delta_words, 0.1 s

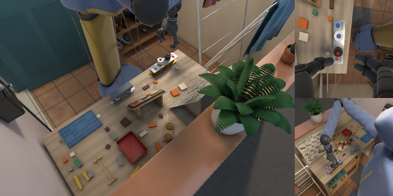R 134 810 967, -5 100 3, -67 -6 74, 57, tips 0 -39 166, 15 40 171, -15 40 171. Base. Camera 1009, 0 84 55, 100 -1 0

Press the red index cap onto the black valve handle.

R right 1 up 38 away 1 tipaway 0 open 13t500492510i500505506m500505505 B500500500
